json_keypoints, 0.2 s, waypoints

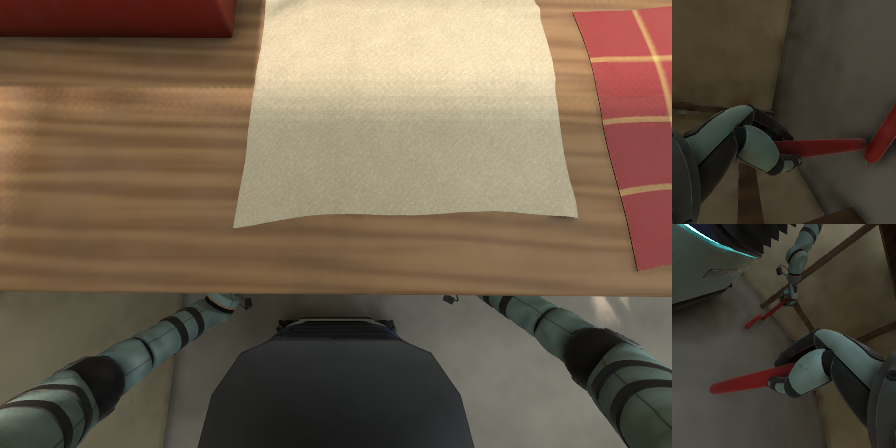R 390 -176 211, 18 26 -95, 12 95 28, 16, tips 13 25 104, 17 51 105, 3 55 104. L 407 325 172, 17 44 -88, -97 24 -7, 17, tips 13 -23 104, 17 -53 105, 3 -52 105. Base. Head 0 46. Camera 325 0 1014, 23 0 -97, 0 -100 0
{"right": {"points": [369.0, -206.9, 325.4, 388.2, -192.6, 206.4, 392.4, -158.7, 216.5], "thumb": [12.7, 24.8, 104.3], "index": [17.4, 51.2, 104.7], "middle": [3.3, 54.7, 104.3]}, "left": {"points": [386.8, 272.4, 278.3, 389.6, 329.5, 171.1, 425.4, 320.6, 173.7], "thumb": [12.7, -22.7, 104.3], "index": [17.4, -52.5, 105.3], "middle": [3.1, -51.8, 104.8]}, "base": [0.0, 0.0, 0.000], "head": [0.001, 0.799]}

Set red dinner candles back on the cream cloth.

{"right": {"points": [368.9, -207.1, 325.4, 389.1, -185.6, 208.6, 391.5, -165.9, 214.5], "thumb": [13.7, 37.7, 100.3], "index": [16.7, 47.4, 103.3], "middle": [3.8, 47.9, 101.7]}, "left": {"points": [373.2, 280.9, 278.8, 380.7, 336.4, 172.2, 402.2, 331.7, 173.5], "thumb": [13.7, -36.6, 100.3], "index": [16.4, -41.1, 101.5], "middle": [3.8, -47.4, 103.2]}, "base": [0.1, -0.1, -0.001]}
